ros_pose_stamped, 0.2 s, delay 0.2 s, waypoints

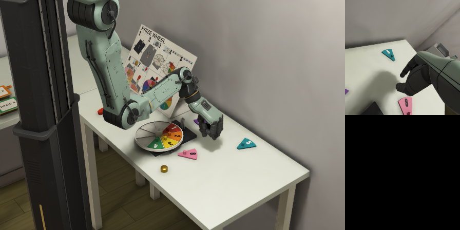R 337 396 64, -1 -1 -100, 97 -22 -1, 10, tips 19 35 149, 21 77 150, 8 53 89, -13 49 80. Base. Camera 735 -1331 1367, -25 79 -56, 95 30 0
pose: {position: {x: 0.3366, y: 0.3962, z: 0.0639}, orientation: {x: -0.782, y: -0.624, z: 0.006, w: 0.000}}
gripper: {position: 0.0102}
thumb: {thumb_x: 0.0193, thumb_y: 0.0355, thumb_z: 0.1489}
index: {index_x: 0.0209, index_y: 0.0769, index_z: 0.1499}
middle: {middle_x: 0.0078, middle_y: 0.0527, middle_z: 0.0894}
ring: {ring_x: -0.0133, ring_y: 0.0486, ring_z: 0.0797}
base: {forward: 0.0000, left: 0.0000, turn_left: 0.000}

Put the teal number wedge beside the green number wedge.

pose: {position: {x: 0.4322, y: 0.4320, z: 0.0547}, orientation: {x: -0.790, y: -0.614, z: -0.001, w: 0.000}}
gripper: {position: 0.0095}
thumb: {thumb_x: 0.0193, thumb_y: 0.0356, thumb_z: 0.1489}
index: {index_x: 0.0206, index_y: 0.0776, index_z: 0.1498}
middle: {middle_x: 0.0077, middle_y: 0.0528, middle_z: 0.0899}
ring: {ring_x: -0.0134, ring_y: 0.0485, ring_z: 0.0793}
base: {forward: 0.0009, left: 0.0000, turn_left: 0.000}
